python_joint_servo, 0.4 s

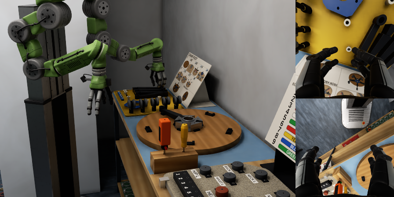R joints -5 -66 70 110 119 149 34, 266 -180 231, 0 0 -100, 0 100 0, 126, tips 18 -74 147, 18 74 147, -18 74 147, -18 -74 147. L joints 65 1 45 51 43 -118 -64, 287 610 116, 5 -1 -100, -77 63 -5, 35, tips 19 25 146, 18 -25 146, -18 -25 146, -18 25 147. Torso joints 842. Base. Camera 966 -1565 782, -31 90 -32, 95 32 -1
right.servo_j([-0.087, -1.159, 1.217, 1.918, 2.073, 2.608, 0.588])
right.gripper.move(0.126)
right.move_thumb(0.018, -0.074, 0.147)
right.move_index(0.018, 0.074, 0.147)
right.move_middle(-0.018, 0.074, 0.147)
right.move_ring(-0.018, -0.074, 0.147)
left.servo_j([1.134, 0.020, 0.778, 0.887, 0.743, -2.052, -1.125])
left.gripper.move(0.035)
left.move_thumb(0.019, 0.025, 0.146)
left.move_index(0.018, -0.025, 0.146)
left.move_middle(-0.018, -0.025, 0.146)
left.move_ring(-0.018, 0.025, 0.147)
torso.move(0.842)
base.move(0.000, 0.000, 0.000)

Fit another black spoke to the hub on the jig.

right.servo_j([-0.085, -1.159, 1.218, 1.917, 2.072, 2.607, 0.586])
left.servo_j([1.263, 0.207, 0.544, 0.817, 0.623, -1.843, -1.667])
left.move_index(0.018, -0.025, 0.147)
left.move_middle(-0.018, -0.026, 0.147)
